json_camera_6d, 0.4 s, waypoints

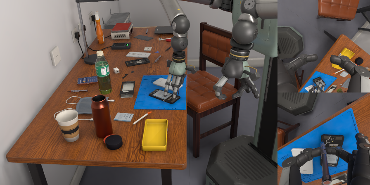R 189 -24 1445, 4 85 53, -56 45 -69, 5, tips 0 -13 129, 23 81 144, 0 10 131, -23 81 144. L 310 21 1030, -9 90 42, -92 9 -38, 26, tips 0 23 129, 23 -102 129, 0 -21 131, -23 -102 129. Base. Camera 770, -8 -87 -49
{"right": {"position": [0.189, -0.024, 1.445], "rotation": [0.828, 0.268, -0.493, -0.560, 0.454, -0.693], "gripper": 0.005, "thumb": [0.000, -0.013, 0.129], "index": [0.023, 0.081, 0.144], "middle": [0.000, 0.010, 0.131], "ring": [-0.023, 0.081, 0.144]}, "left": {"position": [0.310, 0.021, 1.030], "rotation": [0.375, 0.424, -0.824, -0.923, 0.087, -0.375], "gripper": 0.026, "thumb": [0.000, 0.023, 0.129], "index": [0.023, -0.102, 0.129], "middle": [0.000, -0.021, 0.131], "ring": [-0.023, -0.102, 0.129]}, "base": [0.000, 0.000, 0.000]}

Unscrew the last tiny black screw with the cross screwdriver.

{"right": {"position": [0.192, -0.021, 1.446], "rotation": [0.970, -0.144, 0.197, 0.242, 0.466, -0.851], "gripper": 0.000, "thumb": [0.000, 0.008, 0.112], "index": [0.023, 0.082, 0.144], "middle": [0.000, -0.023, 0.098], "ring": [-0.023, 0.082, 0.144]}, "left": {"position": [0.310, 0.021, 1.030], "rotation": [0.375, 0.424, -0.824, -0.923, 0.088, -0.375], "gripper": 0.027, "thumb": [0.000, 0.024, 0.129], "index": [0.023, -0.102, 0.129], "middle": [0.000, -0.021, 0.131], "ring": [-0.023, -0.102, 0.129]}, "base": [0.000, 0.000, 0.000]}
